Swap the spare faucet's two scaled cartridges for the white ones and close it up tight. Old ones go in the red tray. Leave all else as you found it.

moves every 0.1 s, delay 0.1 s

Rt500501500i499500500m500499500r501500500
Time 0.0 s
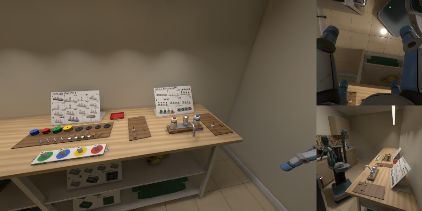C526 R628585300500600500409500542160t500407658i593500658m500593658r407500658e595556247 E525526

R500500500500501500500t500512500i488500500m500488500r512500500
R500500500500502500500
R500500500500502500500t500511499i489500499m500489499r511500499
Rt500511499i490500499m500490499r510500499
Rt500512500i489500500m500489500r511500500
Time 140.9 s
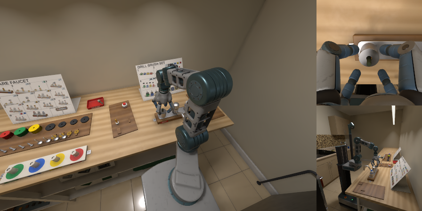C547 R508645375500600500588500453066t500457658i543500657m500543657r458500657e535548317 E484547

hold
R500502500
hold
R500500500
Rt500505500i496500500m500496500r504500500
hold
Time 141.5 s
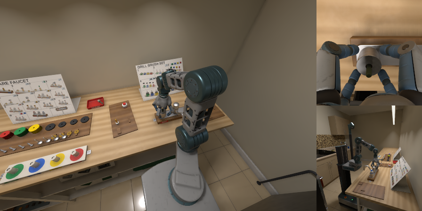C547 R507650375500600500588500453066t500457658i543500657m500543657r458500657e534549318 E484547

Rt500505500i496500500r504500500
Rt500505500i496500500m500496500r504500500
Rt500505500i496500500m500496500r504500500
Rt500505500i496500501r504500501
Rt500505500i496500501m500496501r504500501
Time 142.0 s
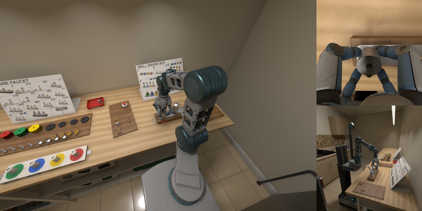C547 R507650375500600500588500453052t500465658i537500657m500537657r463500657e534549318 E484547

Rt500505500i496500500m500496500r504500500
Rt500501500i494500500m500501500r506500500
Ri497500500r501500500
Rt500511496i485500495m500484495r515500495
Rt500521491i471500486m500470487r529500486
Rt500527486i461500477m500461479r539500477
Ri462500478m500462480r538500478
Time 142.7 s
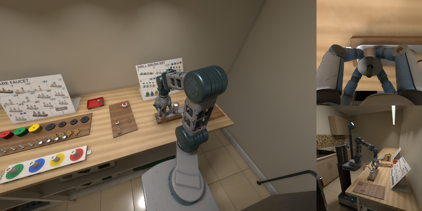C547 R507650375500600500588500453044t500470657i532500658m500534657r469500658e534549318 E484547

R500494500
R500484500i463500479
R500474500
R500468500e508499489
R500465500e508499490
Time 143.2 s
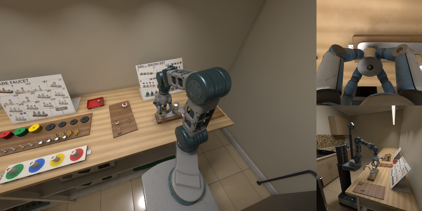C547 R507642375500600500588500453043t500471657i531500657m500533657r469500657e535548316 E484547

R501466500e505499492
R492471501499496499500e499500497
R477479501499489499500
R462486502500482500500
R452492503500478500500
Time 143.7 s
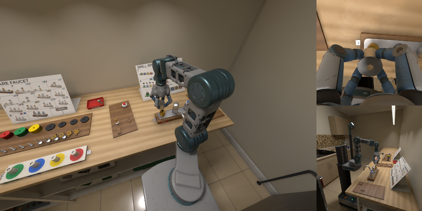C547 R501627375500600500593500462043t500471657i531500657m500533657r469500657e536548313 E484547

R447496503500476500500
R445499503500475500500
R445501503500475500500
R446503503500475500500
R446505503500475501500
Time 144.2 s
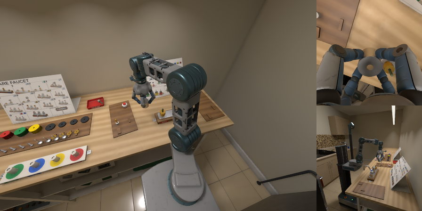C547 R473626377501600500600499506043t500471657i531500657m500533657r469500657e521549322 E484547

R447506503500475501500
R447508503501476501500t500524488
R447511503501476501500
R448514502500476501500
R449517502500475500500
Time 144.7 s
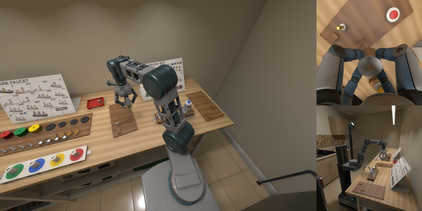C547 R445631378500600500587500549043t500471657i531500657m500533657r469500657e501555331 E484547

R451522503501475500500
R454528503501476501500
R463534502500476501500
R474539502500477501500e479523510
R485537501501483501500e488518508
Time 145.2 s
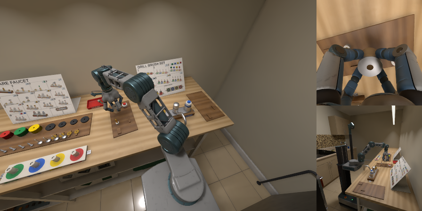C547 R421647379501600499553500585043t500471657i531500657m500533657r469500657e478569338 E484547

R495528501501492501500
R500519501
R501516500
R501512500
R501506500
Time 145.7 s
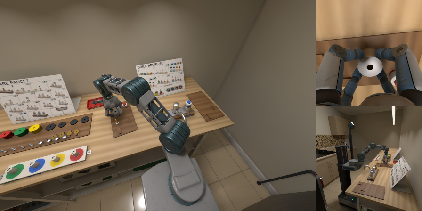C547 R419658379500600500547500588043t500471657i531500657m500533657r469500657e476573340 E484547

hold
hold
R500501500500502500500t500513495i480499491m500479492r520499491
R500501500500503500500t500501500i500500501m500501500r500500501
R500501500499503500500t500498500i502500500m500502500r498500500
R501500500499503500500t500496500i504500500m500504500r496500500
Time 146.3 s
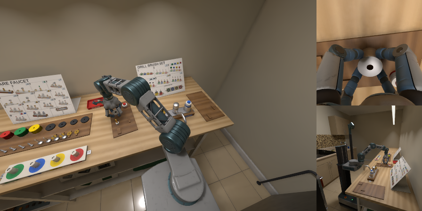C547 R419659379500600501549499587045t500470657i532500658m500534657r468500658e476573340 E484547

R501497501500503500500t500490500i508500499m500508500r492500499
R500492500500501500500t500490500i509500499m500509500r492500499
R500484500500497500500t500493500i505500500m500504500r495500500
R501476500t500498500m500499500
R510466500500506500500
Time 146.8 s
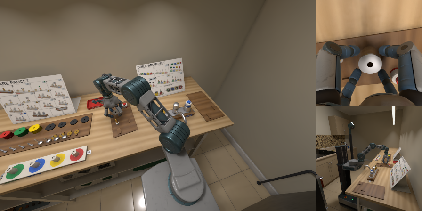C547 R420656379500600500550500587065t500459657i541500657m500543657r459500657e477572339 E484547

R522462499500517500500
R535465498500523500500
R543473498500525500500
R547480497500525500500
R550484497499524499500
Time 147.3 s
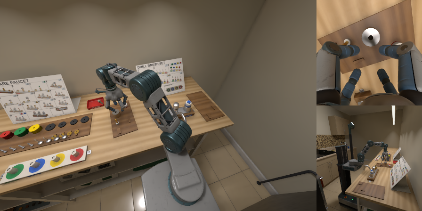C547 R433639379499600501572500569063t500459657i541500658m500541657r459500658e489561335 E484547

R551487497499524499500
R551490497499524499500
R552493497499524500500
R552495498499524500500
R552496498500525499500e537493486
